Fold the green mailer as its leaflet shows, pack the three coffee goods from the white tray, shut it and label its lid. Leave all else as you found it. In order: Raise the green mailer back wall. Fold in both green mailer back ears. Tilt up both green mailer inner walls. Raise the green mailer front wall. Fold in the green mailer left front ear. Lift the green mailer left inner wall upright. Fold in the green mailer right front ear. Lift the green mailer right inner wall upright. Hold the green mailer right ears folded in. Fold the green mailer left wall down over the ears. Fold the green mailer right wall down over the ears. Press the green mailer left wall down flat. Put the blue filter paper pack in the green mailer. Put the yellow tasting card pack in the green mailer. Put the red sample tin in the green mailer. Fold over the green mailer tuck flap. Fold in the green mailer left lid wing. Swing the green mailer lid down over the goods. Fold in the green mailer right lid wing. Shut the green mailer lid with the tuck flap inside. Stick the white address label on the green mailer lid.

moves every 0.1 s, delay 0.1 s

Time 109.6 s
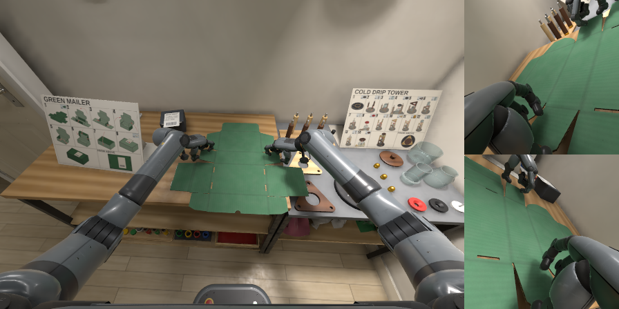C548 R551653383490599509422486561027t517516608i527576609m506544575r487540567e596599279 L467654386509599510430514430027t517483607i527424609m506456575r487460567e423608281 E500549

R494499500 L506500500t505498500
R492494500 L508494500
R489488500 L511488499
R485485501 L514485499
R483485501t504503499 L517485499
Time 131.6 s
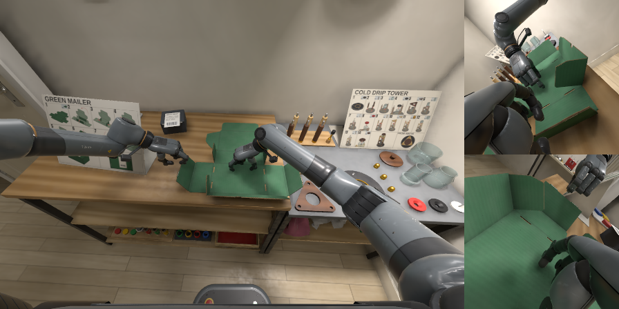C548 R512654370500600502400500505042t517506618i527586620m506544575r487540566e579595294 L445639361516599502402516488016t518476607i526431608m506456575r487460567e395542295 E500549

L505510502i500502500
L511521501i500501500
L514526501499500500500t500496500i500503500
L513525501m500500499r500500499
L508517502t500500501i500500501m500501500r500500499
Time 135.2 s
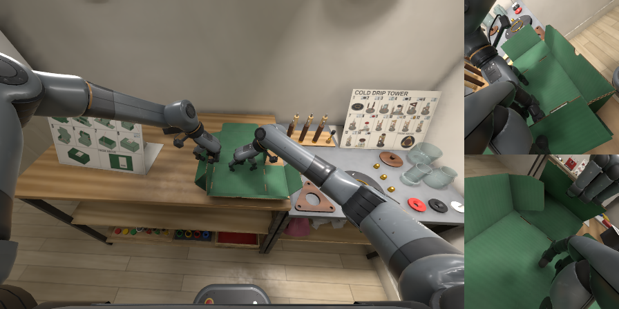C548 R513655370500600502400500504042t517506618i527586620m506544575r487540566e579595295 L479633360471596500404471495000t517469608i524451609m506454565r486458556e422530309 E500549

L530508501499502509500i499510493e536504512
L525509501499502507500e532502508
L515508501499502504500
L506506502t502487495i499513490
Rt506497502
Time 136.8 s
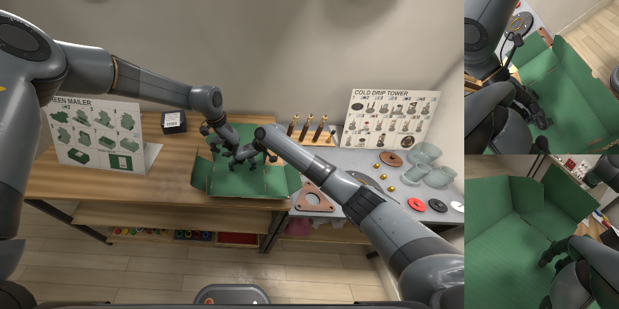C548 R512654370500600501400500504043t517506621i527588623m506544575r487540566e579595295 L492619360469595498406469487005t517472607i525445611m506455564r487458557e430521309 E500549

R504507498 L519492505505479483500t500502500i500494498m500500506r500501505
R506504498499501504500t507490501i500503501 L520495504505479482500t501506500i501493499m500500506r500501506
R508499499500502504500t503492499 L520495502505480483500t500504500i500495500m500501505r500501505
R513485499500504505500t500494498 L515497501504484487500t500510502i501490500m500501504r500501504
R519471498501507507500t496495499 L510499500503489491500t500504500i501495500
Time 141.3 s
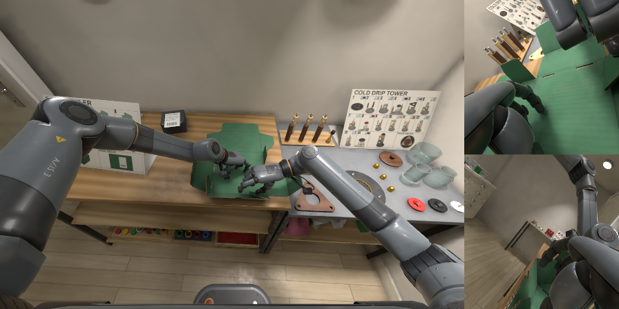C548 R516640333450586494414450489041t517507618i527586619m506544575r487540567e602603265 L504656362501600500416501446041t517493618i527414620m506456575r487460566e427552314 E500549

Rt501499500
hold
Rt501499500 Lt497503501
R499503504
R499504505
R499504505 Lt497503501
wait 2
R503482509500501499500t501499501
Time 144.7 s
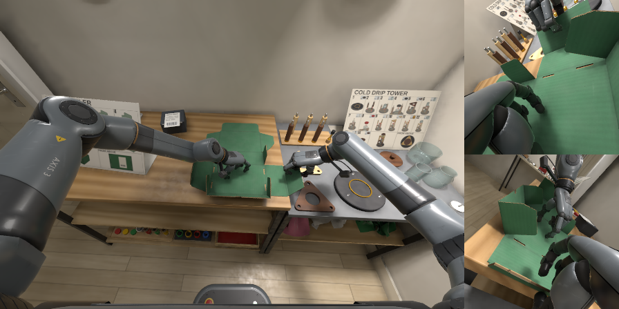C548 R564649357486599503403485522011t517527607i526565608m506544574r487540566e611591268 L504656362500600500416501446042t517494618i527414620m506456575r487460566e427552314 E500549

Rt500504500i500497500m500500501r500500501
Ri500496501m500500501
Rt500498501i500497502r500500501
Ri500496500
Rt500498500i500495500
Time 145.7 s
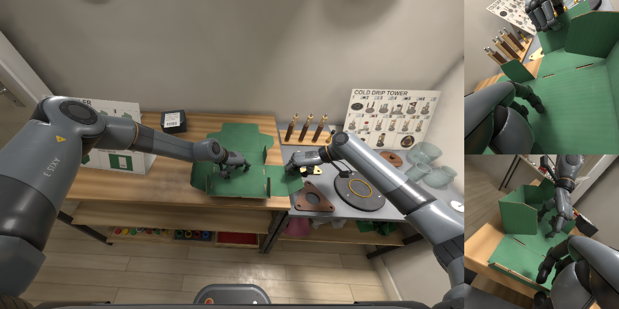C548 R564649357486599504403485522005t518527608i524553609m506544575r487540567e611591268 L504656362500600500416501446042t517494618i527414620m506456575r487460566e427552314 E500549

Rt500504500i500499500m500500499r500500501
Rt500501500i500500501m500500501r500500501
Rt500504498i500498499m500500499r500500499 Lt498503501
Rt501509496i500493495m500500497r500500497
Rt501510495i499492494
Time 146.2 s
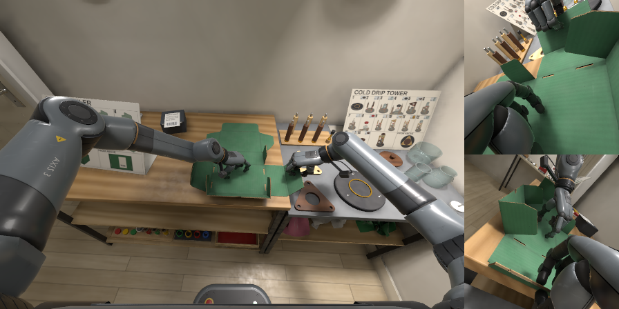C548 R564649357486599504403485522000t517531607i524550607m506544573r487541565e611591268 L504656362500600500416501446042t517493618i527414620m506456575r487460566e427552314 E500549

Rt501512496i499491495m500500497r500500497
Ri499490495m500500497r500500497
R498498503499500499500m500500497
R495495503499499496500i499490494m500500497r500500497
R491489504498498493500m500500497
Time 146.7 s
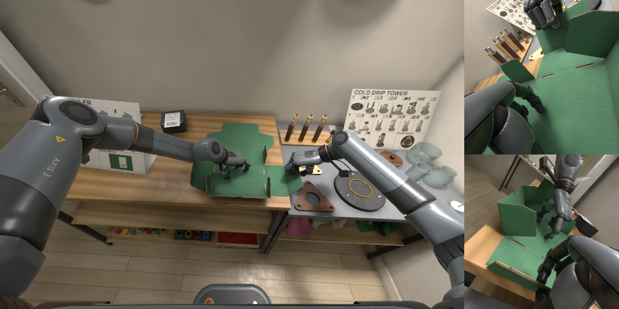C548 R563647357488599503403487521000t517533607i524550609m506544568r487541561e611590269 L504656362501600500416501446041t517493618i527414620m506456575r487460566e427552314 E500549

R486484504497498491500
R480481504497498490500m500500497r500501497 Lt498504502
R475480504497498489500
R472482505498497489500
R471485505498497489500t502515494i499490493m500500499r500501499
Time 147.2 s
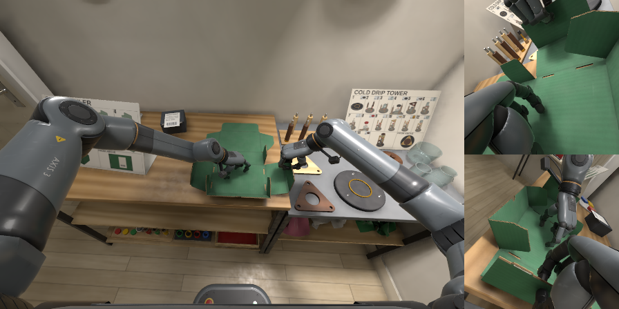C548 R553637358507600499402507517000t517532608i524546607m506545564r487542557e610585277 L504656362500600500416501446042t517494618i527414620m506456575r487460566e427552314 E500549

R469489505497497489500
R468492505497497490500 Lt499504502
R469497505498498491500
R471500505498498492500t503515493i499489491 L497518497
R474503505498497493500 Lt499503501
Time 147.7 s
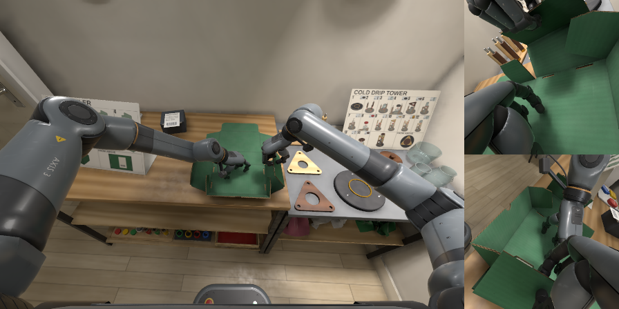C548 R539632359526597497404526514000t517532608i524549610m506545563r486543557e602584289 L504656362500600501416501446042t517494619i527414620m506456575r487460566e427552314 E500549

R479505504498497495500
R487505504i499486489
R495504503499499500500
R500504503 L499518497
hold
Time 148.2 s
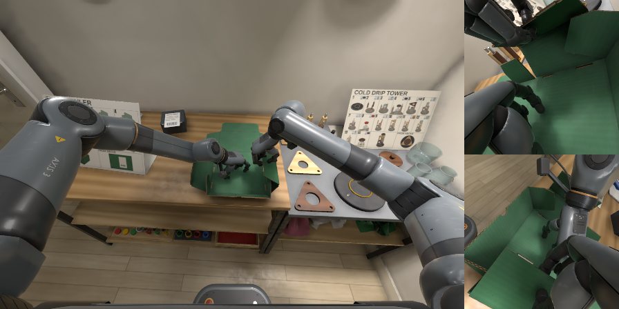C548 R533631359531595497406532512000t517532608i524551611m506545563r486543557e598583292 L504656362501600501416501446041t517493618i527414620m506456575r487460566e426552314 E500549

Lt498504501
Rt502511496i499488491
Rt501504499i500496497
R499503503t500499500i500501500
R499502503t500499500 Lt498504502
R500497503
R500483504
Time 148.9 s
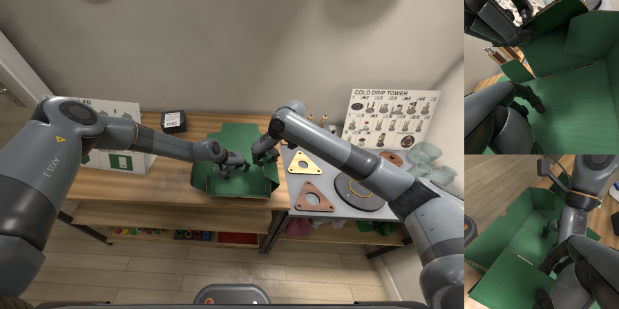C548 R533631359531595497406531511001t517530608i524552611m506545563r486543557e598583292 L504656362501600500416501446042t517494618i527414620m506456575r487460566e427552313 E500549

R500470506500500501500t500498499i500502500
R502473515504498504500t500492499i501511499m500499504r500499503
R505485526509497508500t500499500i500506499m500499507r500499505
R509502539514496512500t500496500i501509498m500498507r500499505
R511515547517495515500t500497500i500506499m500500506r500499506
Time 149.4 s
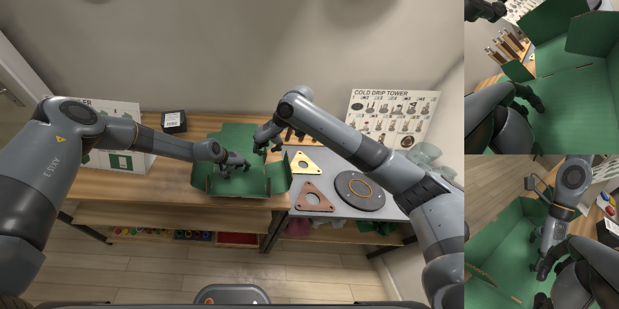C548 R535620366522597507403522511009t517526607i525559610m506544569r487542560e599581292 L504656362501600500416501446042t517493618i527414620m506456575r487460566e427552314 E500549

R510523547516495514500t500490500i501511499m500500505r500499505
R508528544513496511500t500495500i500505500r500499504
R504532538508497507500t500497500i500504500
R502532531504499503500t500501500
R500522519502500501500t500503500 Lt499503502
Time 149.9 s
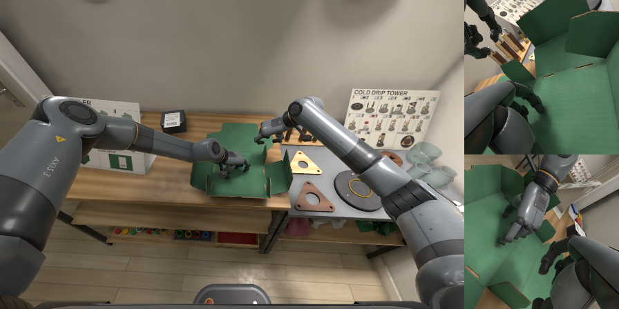C548 R538632388502596530400500505020t517519607i526568609m506544574r487540566e592587294 L504656362500600500416501446042t517494618i527414620m506456575r487460566e427552314 E500549

Rt500504500
hold
R500503502500500500500
Lt498504502
R500505503t500501500i500497500
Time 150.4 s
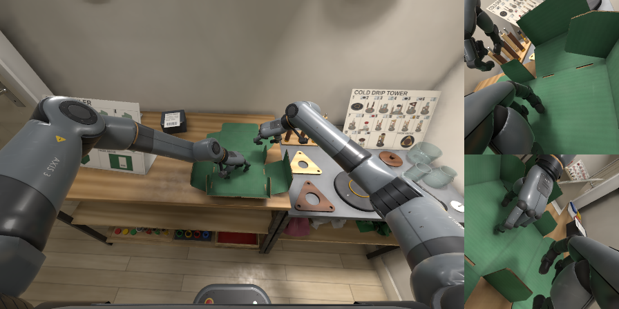C548 R538635391501595531400500505017t517523607i526569609m506544575r487540566e591587295 L504656362500600500416501446041t517493619i527414620m506456575r487460566e427552314 E500549

R500514504i500498499
R500524504t501505499i500494498m500500498r500500498
R499528503t500503500i500497500m500500501r500500501e495504500
R499527503t500502500i500500501m500500501r500500501 Lt498504501
R500518503t501505499i500496499m500500499r500500499
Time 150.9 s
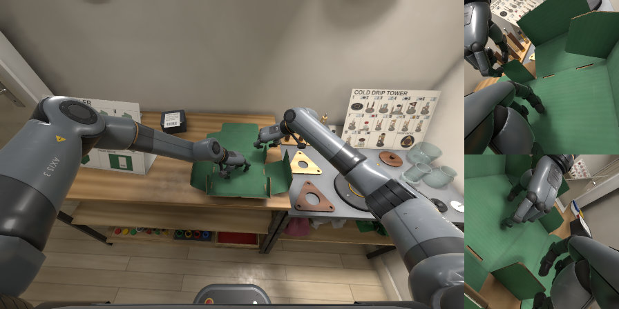C548 R538644391501595531400500505010t517527607i526564608m506543574r487540566e588589295 L504656362500600500416501446042t517494619i527414620m506456575r487460566e427552314 E500549

Rt500500501i500499500m500501500r500500501
Rt500501500i500497499r500500499 Lt498503501
Rt500506498i499493497m500500498r500500498
Rt500503500i500496501m500500501r500500501
Rt500503501i500497502r500500501 Lt498503501
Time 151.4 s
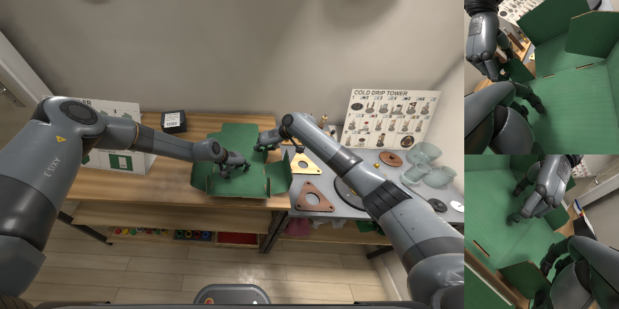C548 R538646391501595531400500505003t518532606i525559607m506544573r487540565e588590295 L504656362500600500416501446042t517493618i527414620m506456575r487460566e427552314 E500549

Rt500496501i500498502
Ri500496500 L498518497
Ri500495500
Ri500495500
Rt500501500i500499500
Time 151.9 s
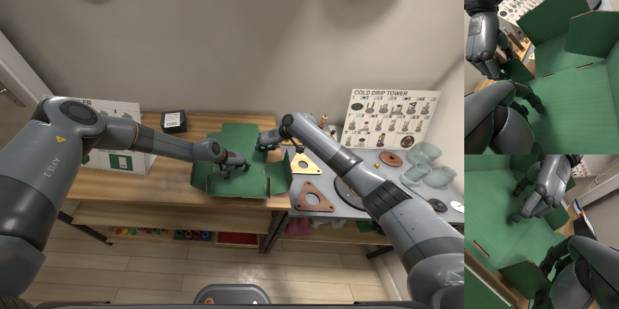C548 R538646391501595531400500505004t518529607i525554609m506544575r487540567e588590295 L504656362500600500416501446041t517493618i527414620m506456575r487460566e427552314 E500549

Rt501508498i500495496m500500498r500500499
Rt500502500i500498500m500499500r500500501
Rt500505501r500500501
Rt500502500i500499500r500501500
Rt501509496i500494495m500500497r500500497
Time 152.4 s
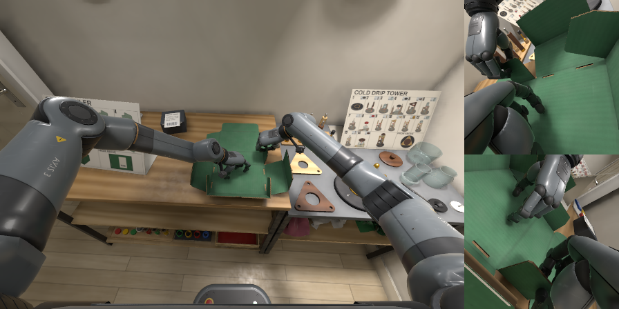C548 R538646391501595531400500505000t518533608i524551609m506543575r487540567e588590295 L504656362500600500416501446041t517493618i527414620m506456575r487460566e427552314 E500549

Rt502514492i499488491
Rt502515492i499488491r500500497
R499500500501500500500t502516492i499486491m500500497r500500497
R499498497502500500500r500500497
R500496495502500500500m500500497r500500497
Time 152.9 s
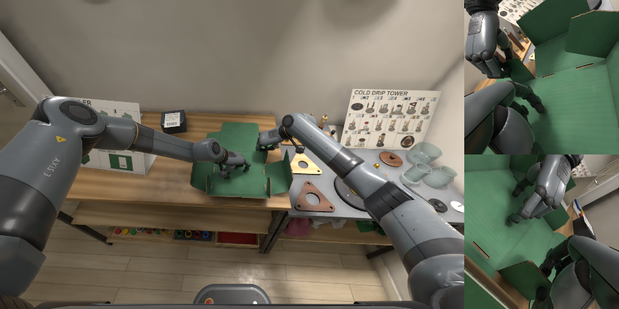C548 R538646390501595533400500505000t518534607i524549608m506545572r487540563e589590294 L504656362501600500416501446042t517493618i527414620m506456575r487460566e427552313 E500549

R500496492503500499500t502517492m500500497r500500497
R500495488504500499500 Lt497503501
R499495484505499499500i499486488m500500497r500501497
R499496480506499499500
R499498478506500500500t503516491m500500497
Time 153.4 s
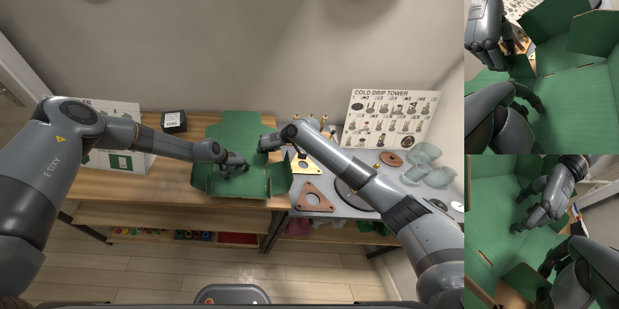C548 R538642384502591541400500505000t517535608i524550609m506546568r487541558e596592286 L504656362500600500416500446042t518494618i527414620m506456575r487460566e427552313 E500549

R498501477506500500500m500500497r500501499
R498505477505499499500
R499508478505499499500 Lt496502502
R499511480505500499500t504515492m500499498r500501499
R498513482505500499500
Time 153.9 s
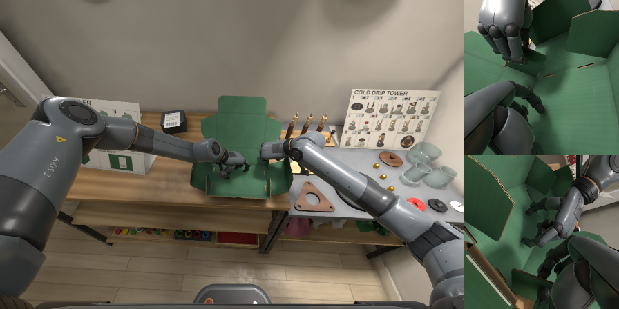C548 R537642372502585553400499505000t516536607i524550610m506545564r486542557e606596271 L504656362500600500416500446042t517493618i527414620m506456575r487460566e427552314 E500549

R498514485504499499500
R498515488503499499500
R499515490502500499500
R499514493501500499500
R498512496
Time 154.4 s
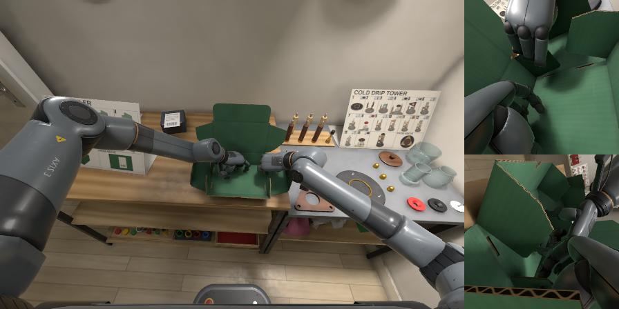C548 R537647365502580560400499505000t517536606i524550609m506545563r486543556e607599264 L504656362500600500416500446041t517493618i527414620m506456575r487460566e427552314 E500549

hold
R499508500
hold
hold
hold
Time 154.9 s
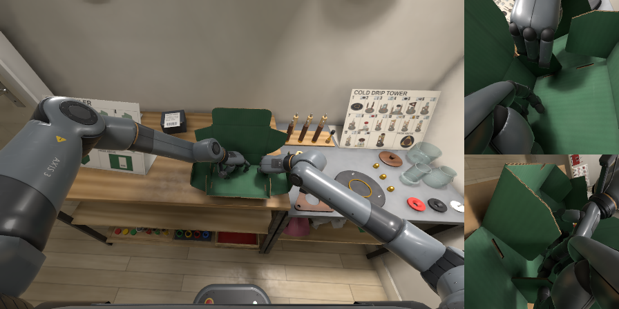C548 R537647365502580560400499505000t516536606i524550609m506545563r486543556e607599263 L504656362500600500416500446041t517493618i527414620m506456575r487460566e427552314 E500549

R498513499498500499500t504514494i499485487 L499513497t497506505i500497504
R496519498498501499500 L499508496502502497500
R496520498 L499501497t498510505i500494504
Rt504516492i499487491 L497493497502499496500t500510502
R498517499 L497478496503492494500t501510500
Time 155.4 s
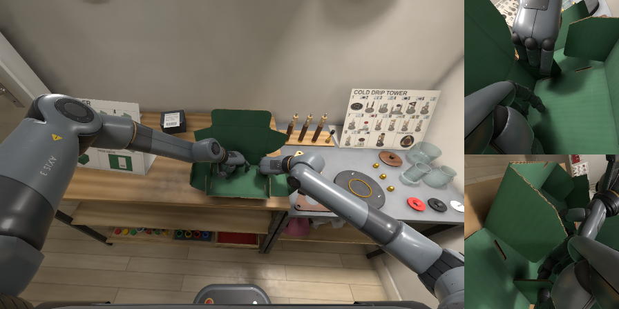C548 R536649364503580560400499506000t515534607i524548607m506545561r486543556e606600262 L504654360502600502416503446052t514501624i528408624m506456575r487460566e424550313 E500549

R498516499 L498464495505486492500t503502500i500502501
L500463486506481493500t502499499i500503500
L500468478505476494500t502495499i500505496
L499474470504473495500t501492496i500504496e510463495
R499515499 L498480464504472497500t500495500i499505499e501486496
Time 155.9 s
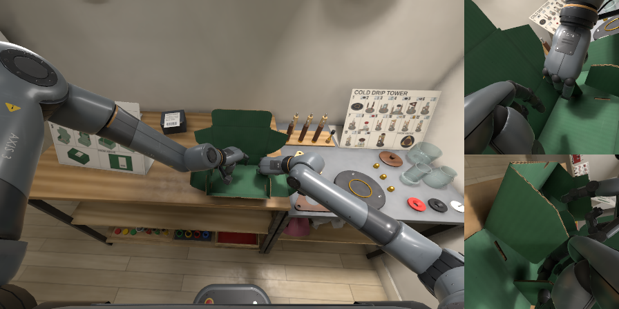C548 R535649364503580560400499506000t515533606i524547607m506545561r486543556e606600262 L505635351512598514443518420046t517498623i527413622m506456575r487460566e425528310 E500549

L498489459504472499500t500488501i499513497m500500498r500500498e498508502
L499497458503473500500t500499498i500501498m500500501r500500501e501527507
L501510464502477500500t500496498i501500500m500500501r500500501e510534511
L502522474501482500500t501489497i500506500m500500498r500500499
L505529493501490501500t500502498i500497500m500499500r500500501
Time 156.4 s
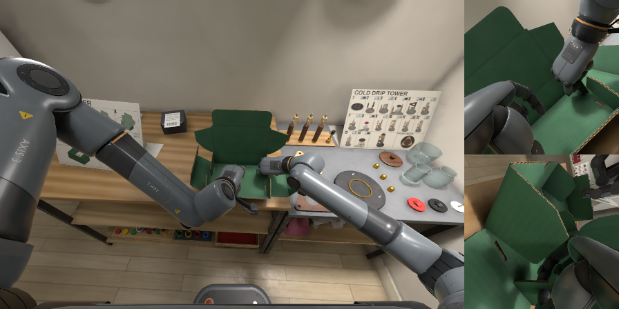C548 R536649364503580560400500506000t515533606i524547607m506545561r486543556e606600262 L505635331505597523483524404034t517489621i527419621m506456574r487460567e428540313 E500549

L507529510t500497500i500504498m500500499r500500499
L509516524t500492499i499508497m500500497r500500497e511507503
L512502531t501486499i499514497r500500497e509495502
L514494533t500508497i501491500m500500502r500500501e509493501
R499515499500500500500 L514493529t499515497r500500503
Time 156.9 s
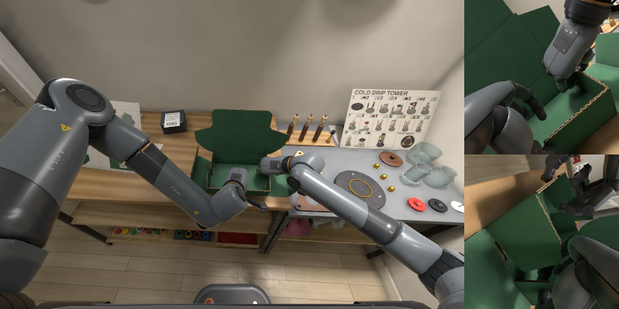C548 R536649364503580560400500506000t515533606i524547607m506545561r486543556e606600262 L510641341503597524486524404023t517482620i526428618m506456571r487460564e435544315 E500549

R499515499508500499500 L509495519500500499500t499517497
R499514498517500498500 Lt500509497
R500513498520500498500 L500501502t501504499
R500511498518500498500 Lt501501500
R501510498516501498500 Lt501498500
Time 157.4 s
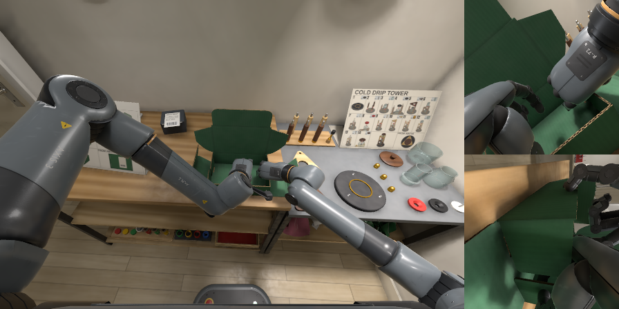C548 R535649363504560580400499506000t514533607i524547606m506545562r486543556e603607250 L513639346504597524486524404048t517500617i527414619m506456575r487460567e436544315 E500549

R501509498514501498500 Lt500496501
R501508499509500498500 Lt500495501
R501509499505500498500 Lt500495501
Lt500495501
hold
